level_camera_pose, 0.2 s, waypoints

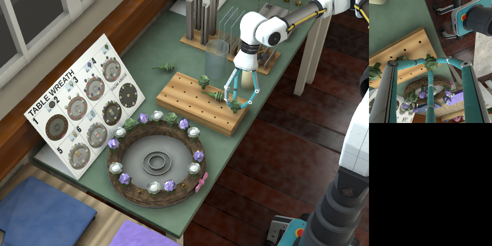R 173 1354 1158, -17 93 -33, 10 -32 -94, 36, tips 0 -23 199, 22 13 199, -21 13 199. Base. Camera 2229, 0 78 62, 100 1 0
R543838539483593467510468406036t500500500i500500500m500500500 B500500500

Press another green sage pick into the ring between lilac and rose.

R543829539483593467510468406021t500512497i485491495m516491496
